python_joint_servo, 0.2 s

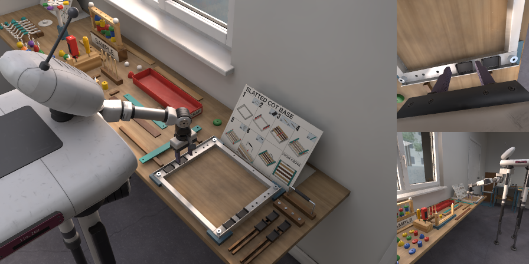R joints -75 90 109 104 95 71 60, 682 203 70, 1 0 -100, -100 -1 -1, 56. Torso joints 660. Base. Camera -52 -725 1310, 48 55 -68, 75 -66 0
arm.servo_j([-1.310, 1.568, 1.897, 1.807, 1.656, 1.245, 1.051])
arm.gripper.move(0.056)
torso.move(0.660)
base.move(0.000, 0.000, 0.000)

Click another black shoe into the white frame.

arm.servo_j([-1.251, 1.575, 1.890, 1.868, 1.666, 1.258, 0.933])
